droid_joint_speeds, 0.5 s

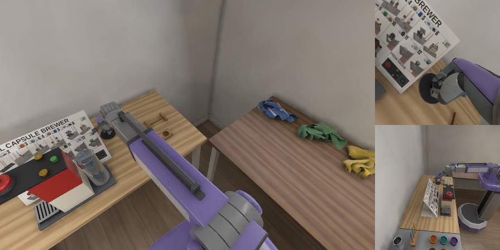R joints -10 86 113 7 -49 -11, 736 152 179, 1 0 -100, 95 32 1, 13, tips 15 33 122, 23 61 123, 6 61 123, -8 28 65, -17 31 56. Torso joints 717. Base. Camera 22 129 894, 55 -36 -75, -55 -84 0

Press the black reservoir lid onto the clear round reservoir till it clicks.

[-0.17, 0.29, -0.073, 0.01, -0.30, -0.03, 1.00, 0.000, 0.000, 0.000, 0.000, 0.000, 0.000, 0.000, 0.000, 0.000, 0.000, 0.000, 0.000, 0.000, 0.000, 0.000, 0.000, 0.000, 0.000, 0.000]
